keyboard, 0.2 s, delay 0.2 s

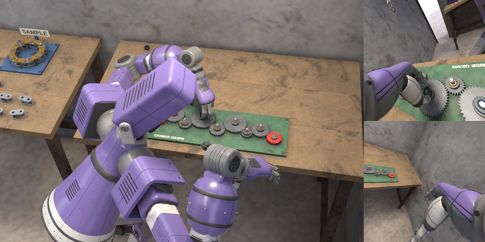R 125 1083 735, 0 100 0, 88 0 47, 96, tips 15 -12 123, 21 106 124, 4 106 125, -13 107 122. L -3 1328 1246, 0 100 0, -45 0 90, 21, tips 14 -29 124, 24 -66 126, 6 -65 125, -11 -42 56. Base. Camera 1390, -5 74 67, 100 6 0

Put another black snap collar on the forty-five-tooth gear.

L> a32 r8 w5 e2 z21 thumb 0 2 0 index 0 -2 0 ring 1 0 2
